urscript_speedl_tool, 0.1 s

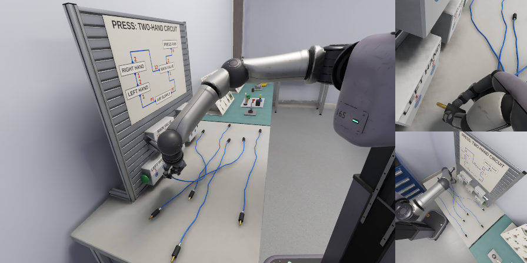R -140 417 512, -51 86 0, 56 33 76, 2, tips 15 29 104, 13 51 105, 5 38 53, -8 36 47. Base. Camera 479, -4 44 90, 100 8 0

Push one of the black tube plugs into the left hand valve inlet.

speedl(in_tool([0.039, -0.026, 0.039, 0.33, -0.05, -0.53]), a=5)
rq_move(255)
set_thumb([0.000, 0.000, 0.000])
set_index([0.000, 0.000, 0.000])
set_middle([0.000, 0.000, 0.000])
set_ring([0.000, 0.000, 0.000])
set_base([0.000, 0.000, 0.00])
